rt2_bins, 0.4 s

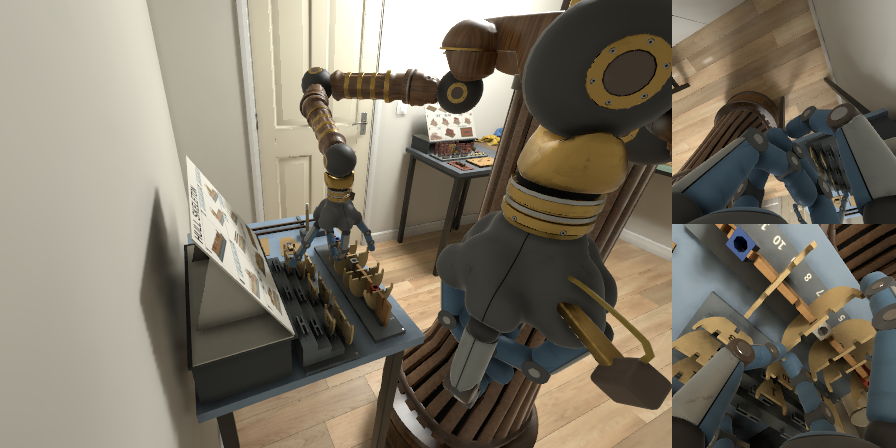R 494 -156 114, 0 1 -100, -1 100 1, 0, tips 0 -10 177, 117 0 176, 0 9 178, -129 0 171. L 581 412 357, -1 0 -100, 94 35 -1, 4, tips 0 17 166, -25 0 113, -1 -7 177, 15 0 151. Base. Camera 812 545 645, -36 -80 -49, -92 39 4

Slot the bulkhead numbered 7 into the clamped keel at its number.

0 127 128 122 128 128 128 255 128 128 128 128 128 128 128 128 128 128 128 128 128 128 128 128 128 128 250 128 128 128 128 128 128 128 128 128 128 128 128 128 128 128
